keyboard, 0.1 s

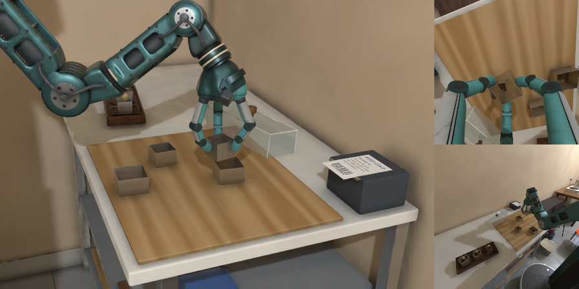R 15 420 963, 0 100 -1, -91 0 42, 45, tips 0 -32 152, 24 14 151, -28 16 152. Camera 541, 1 40 91, 100 -2 0

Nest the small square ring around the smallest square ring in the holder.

> a3 w24 q3 x15
